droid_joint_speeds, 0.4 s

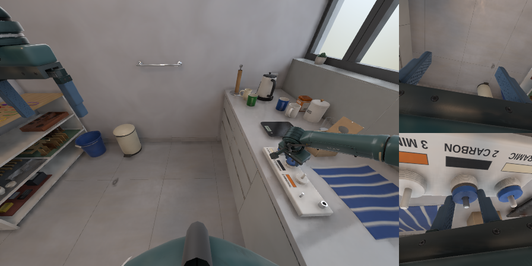R joints 89 54 -117 84 -119 69 -71, 529 -452 66, 20 -46 -87, 92 40 0, 40. L joints 144 61 -114 103 -60 108 -139, 379 317 419, 0 0 -100, 0 100 0, 110. Torso joints 421. Base. Camera 116 -1 562, 79 -1 -62, -1 -100 0

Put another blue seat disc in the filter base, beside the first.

[-0.02, -0.01, 0.00, -0.02, -0.01, -0.02, 0.01, 0.73, 0.00, 0.00, 0.00, 0.00, 0.00, 0.00, 0.00, 0.00, 0.000, 0.000, 0.000, 0.000]
